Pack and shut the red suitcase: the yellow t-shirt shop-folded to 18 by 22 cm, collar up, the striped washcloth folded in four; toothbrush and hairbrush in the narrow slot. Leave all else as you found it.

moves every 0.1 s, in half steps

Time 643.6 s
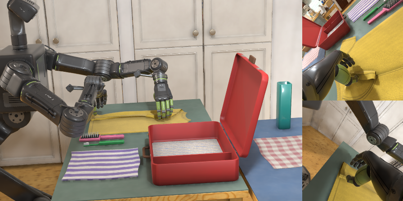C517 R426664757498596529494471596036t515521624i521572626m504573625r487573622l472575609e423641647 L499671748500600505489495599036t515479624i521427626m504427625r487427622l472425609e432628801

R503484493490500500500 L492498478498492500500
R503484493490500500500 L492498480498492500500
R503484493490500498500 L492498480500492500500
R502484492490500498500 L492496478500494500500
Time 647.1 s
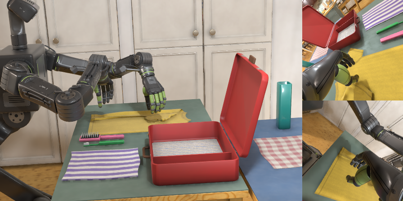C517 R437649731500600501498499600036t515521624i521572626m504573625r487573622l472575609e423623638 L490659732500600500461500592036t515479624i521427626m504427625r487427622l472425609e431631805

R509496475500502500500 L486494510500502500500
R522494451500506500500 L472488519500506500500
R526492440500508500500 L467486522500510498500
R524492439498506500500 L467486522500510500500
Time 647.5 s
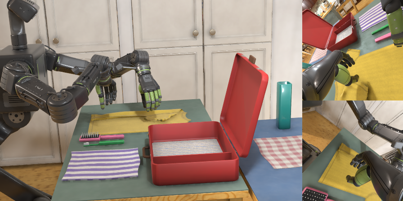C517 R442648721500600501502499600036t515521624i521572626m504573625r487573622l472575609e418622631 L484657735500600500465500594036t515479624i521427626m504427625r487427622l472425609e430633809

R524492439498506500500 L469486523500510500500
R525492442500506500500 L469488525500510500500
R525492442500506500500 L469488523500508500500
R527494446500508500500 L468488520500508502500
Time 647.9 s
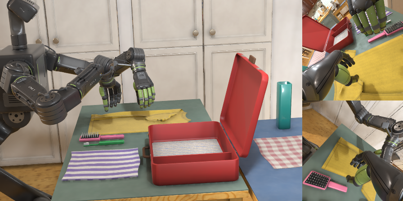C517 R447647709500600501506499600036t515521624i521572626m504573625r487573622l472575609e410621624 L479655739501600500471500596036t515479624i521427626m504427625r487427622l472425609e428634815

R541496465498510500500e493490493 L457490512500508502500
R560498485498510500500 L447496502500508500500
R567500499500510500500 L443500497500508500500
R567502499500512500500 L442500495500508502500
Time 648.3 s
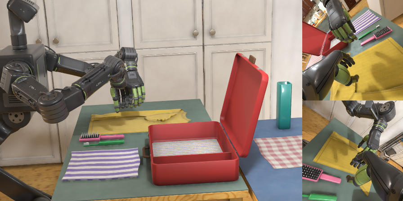C517 R461647704499600501514499599036t515521624i521572626m504573625r487573622l472575609e412620625 L467654740500600500477500597036t515479624i521427626m504427625r487427622l472425609e426637820

R567500499498512500500 L440498495500510500500
R565500498498512498500 L442498495500510500500
R565500498500512498500 L442498495500508500500
R568502497500512498500 L441500491500508502500
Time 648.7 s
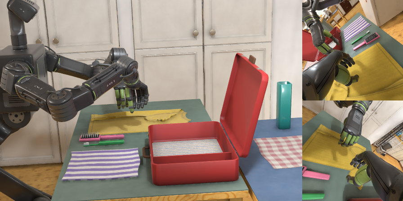C517 R476648703499600500523500597036t515521624i521572626m504573625r487573622l472575609e418620631 L454654738501600500484500599036t515479624i521427626m504427625r487427622l472425609e424639822

R567510499500512500500 L442506475500508502500
R569520501500512500500e529496532 L443510459500508500500
R571524501498512498500e530498536 L441512448500508500500
R571522501498512498500 L441514448500508500500
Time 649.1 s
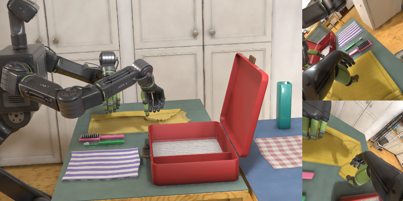C517 R492652703499600500532500595036t515521624i521572626m504573625r487573622l472575609e425620639 L442656729500600500490500600036t515479624i521427626m504427625r487427622l472425609e424642818

R569524503500512498500 L441514448500506500500
R564526504500512498500 L444514451500506500500
R545534500 L457522461
R521542498 L469534470
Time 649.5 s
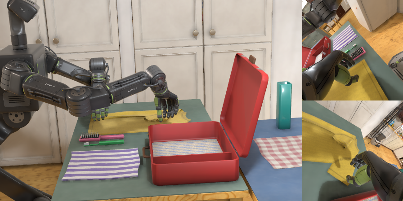C517 R503660702499600500538500593036t515521624i521572626m504573625r487573622l472575609e430622648 L431661719500600501493499600036t515479624i521427626m504427625r487427622l472425609e424645810

R509548496 L476538475
R507544495500502498500 L480534478
R502526498 L488522488
R500506500
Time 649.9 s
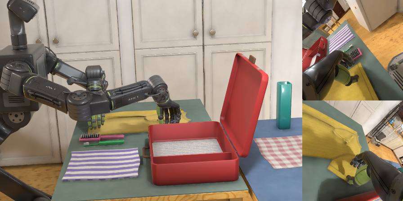C517 R505668701500600500539500592036t515521624i521572626m504573625r487573622l472575609e430626649 L428668715500600500494500600036t515479624i521427626m504427625r487427622l472425609e422650807

R498498502 L498498502
hold
hold
Le512476510
Le523454521
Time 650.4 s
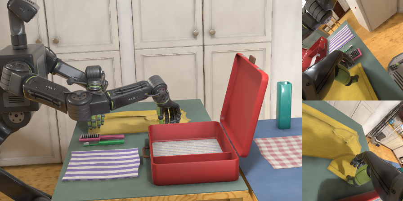C517 R505668701500600500538500592036t515521624i521572626m504573625r487573622l472575609e430626649 L428668715500600500494500600036t515479624i521427626m504427625r487427622l472425609e423648808

L500498502e524446523
Le523446521
Le516460513
hold
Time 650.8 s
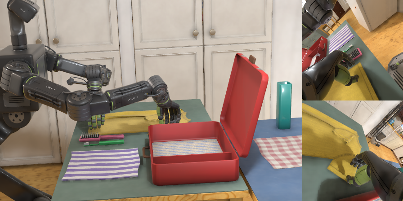C517 R505668701500600500538500592036t515521624i521572626m504573625r487573622l472575609e430626649 L428668715500600501494500600036t515479624i521427626m504427625r487427622l472425609e428637812

hold
hold
hold
R498504502 L498504500
R498508502 L498510500
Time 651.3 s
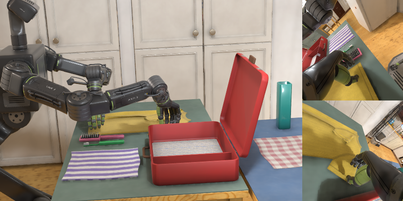C517 R505668701500600500538500592036t515521624i521572626m504573625r487573622l472575609e430627649 L428668715500600500493500600036t515479624i521427626m504427625r487427622l472425609e428637812

R500510502 L498512500
R500510502 L500512500
R498512502 L500512500
R498510502 L498512500
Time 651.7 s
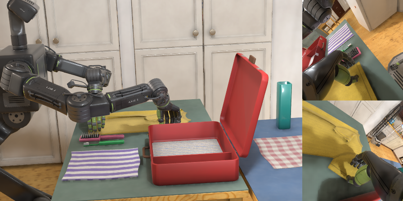C517 R505671701500600500538500592036t515521624i521572626m504573625r487573622l472575609e430628649 L428671715500600500494500600036t515479624i521427626m504427625r487427622l472425609e427639812

R498510502 L498512500
R497510504 L498510500
R498506502 L498506502
hold
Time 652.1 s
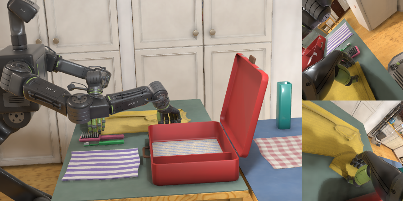C517 R505674702500600500538500592036t515521624i521572626m504573625r487573622l472575609e429629649 L428673714500600500494500600036t515479624i521427626m504427625r487427622l472425609e426640812

L498498502
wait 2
R498500502 L498500502
Rt499501500
L498500502
R500500502
hold
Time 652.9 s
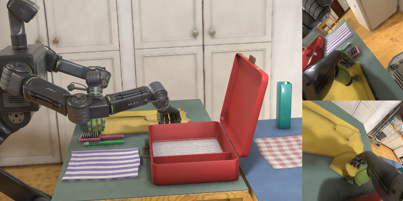C517 R505674701500600500539500592036t515522624i521572626m504573625r487573622l472575609e429629650 L428674714500600500494500600036t515479624i521427626m504427625r487427622l472425609e426640812

hold
Ri500500499
Lt501500500
R498500502t500500501
R498502502
hold
Ri500500501
Li500501499
Rt500499500
Lt501499501
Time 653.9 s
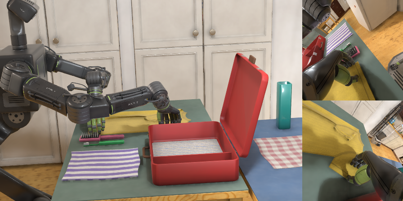C517 R505674702500600500538500592036t515522625i521572626m504573625r487573622l472575609e429629650 L428674714500600500494500600036t515479625i521428625m504427625r487427622l472425609e426640812

Li500499501
Rt500507500i500494500m500495500r500495500l500495500 Lt501495500i500503501m500505500r500506500l500505500
Rt500506500 Lt500494500
Rt500507500i500493500m500495500r500495500l500495500 Lt500493500i500506500m500505500r500506500l500505500
Rt500507499i500493499m500495500r500494500l500495500 Lt500494500i500506500m500505500r500506500l500505500
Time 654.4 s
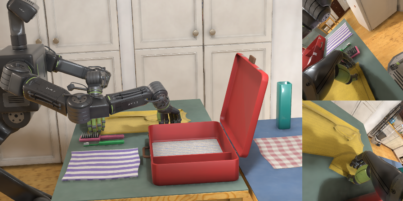C517 R505674701500600500538500592026t515526625i521567626m504568625r487568622l472570609e429629650 L428674714500600500494500600028t515475625i521432626m504432625r487433622l472430609e427640812

Rt500507499i500493499m500495500r500494500l500495500 Lt500494500i500506500m500505500r500506500l500505500
Ri500494500m500495500r500494500l500495500 Lt500494499i500506500m500505500r500506500l500505500
Rt500504500i500495500m500495500r500494500l500494500 Lt500493499i500506500m500505500r500506500l500505500
Rt500504500i500495500m500495500r500494500l500494500 Lt500494500i500506500m500505500r500506500l500505500
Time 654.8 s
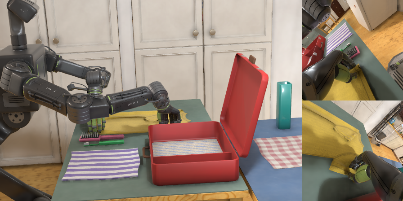C517 R505674701500600500538500592014t515532624i521559626m504562625r487561622l472564609e429629650 L428674714500600500494500600015t515469625i521439626m504438625r487440622l472436609e427640812

Rt500504500i500494500m500495500r500494500l501494500 Lt500495500i500506500m500505500r500506500l500505500
Rt500505500i500495500m500495500r500494500l501494500 Lt500495500i500507500m500505500r500506499l500505500
Rt500505500i500494500m500495500r500494500l500494500 Lt501493500i500507500m500505500r500506499l500505500
Rt500505500i500494499m500494500r500494500l500495500 Li500507499m500505500r500506500l501505500
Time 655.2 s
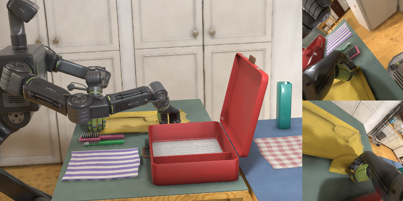C517 R505674702500600500538500592005t515535625i521554626m504557626r487553622l472556609e429629650 L428674714500600500494500600005t514465625i521445627m504444626r487448621l472442609e427640812

Rt500506500i500493499m500494500r500494500l500495500 Lt501492499i500508498m500506500r501505500l501505500
Rt500507499i500494498m500494499l500494500 Lt500496499m500506500l500505500
Rt500503499m500493499 Lm500506499l500505500
Rt501514496i499493498m500496498 Lt501491498m500502499r500501500l500504500
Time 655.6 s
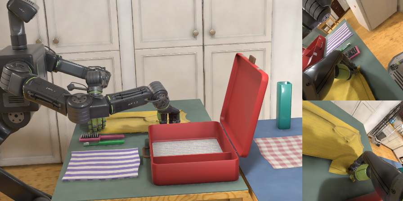C517 R505674702500600500538500592000t515535626i521549625m504550626r487548622l472549610e429629650 L428673714500600500494500600000t514464626i521449626m504450626r488452622l472449609e427640812

Rt503529488i498486494m501493496 L500502502t503476492i498512496m500505497
Rt505541479i497480490m501491494 Lt505463483i498519492m501508495
Rt506542478i497477489 Lt506458477i497523488m501510493
Li498524488m501510494
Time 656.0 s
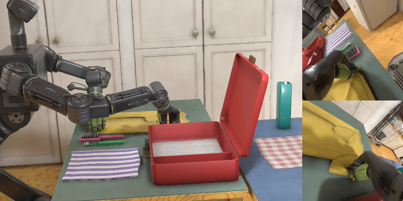C517 R505674702500600500538500592000t515539625i522551626m503549625r487547622l472549609e429629650 L428674714500600500494500600000t514461625i521448626m505450625r488453622l472451609e427640812

hold
Rm502490495
hold
hold
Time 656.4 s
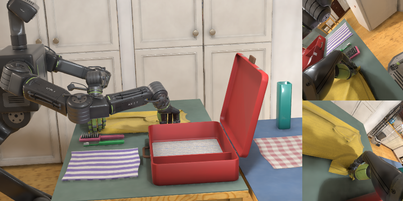C517 R505674702500600500538500592000t516539625i522551626m507550626r487547622l472549609e429629650 L428674714500600500494500600000t515461625i522448626m505449625r488453622l472451609e427640812

hold
R497492504500498500500e502488498 L500496502
R497482507e504488501 L499492504
R497476507500498500500e506490503 L497488504
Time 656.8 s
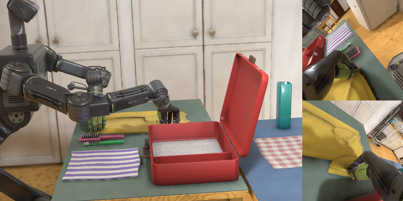C517 R505672702500600500538500593000t516539625i522551626m508550626r487547622l472549609e430628649 L428673715500600500494500600000t515460625i522448626m505449625r488453622l472451609e427640812

R496472509500496500500 L497488506
R498470510500496500500 L497486504
R498472510500496500500 L497486504
R497476514500496500500 L497488506498502500500
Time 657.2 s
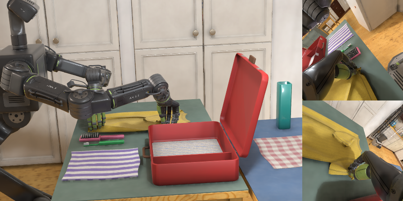C517 R505666704500600500535500594000t516539625i522551626m508550626r487547622l472549609e431625650 L428670715500600500494500600000t515460625i522448626m505449625r488453622l472451609e427638813

R497474518500494500500 L498490508494500499500
R496474520500492500500 L498492508494500501500
R496474520500492500500 L498492508494500501500
R496474520500494500500 L498492508494500499500
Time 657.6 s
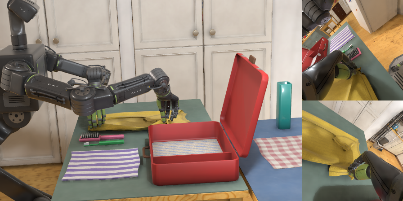C517 R504662707500600501530500595000t516539625i522551626m508550626r487547622l472549609e433623653 L428669716500600496494504600000t515460625i522448626m505449625r488453622l472451609e426639816

R496474520498494500500 L498492508494500499500
R496476520498494500500 L498492508494500499500
R496476522500492500500 L496492509494500499500
R497480524500492500500 L496492509494500501500
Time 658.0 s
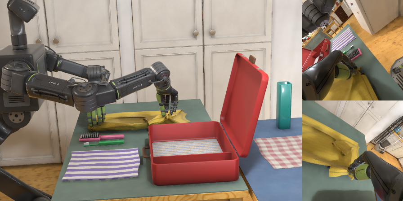C517 R504657712500600500525500597000t516539625i522551626m508550626r487547622l472549609e435621656 L428667718501600491494509599000t515460625i522448626m505449625r488453622l472451609e425640819

R496484530500492500500 L498494510492500500500
R496488534500490500500 L500496512492500498500
R496486532500490498500 L497496514492500498500
R496486532500492498500 L498496512492500500500
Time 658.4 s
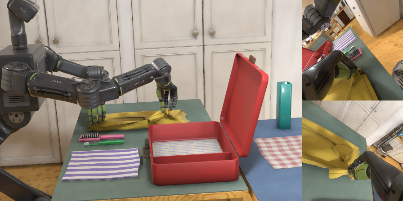C517 R504654719500600500518500598000t516539625i522551626m508550626r487547622l472549609e437619661 L428667720501599485494515599000t515460625i522448626m505449625r488453622l472451609e422641823

R496488532500492500500 L498496512492500500500
R496488532500490500500 L498496512492500498500
R496488534500490500500 L496496509492500498500
R496494530500492500500 L498496510492500500500
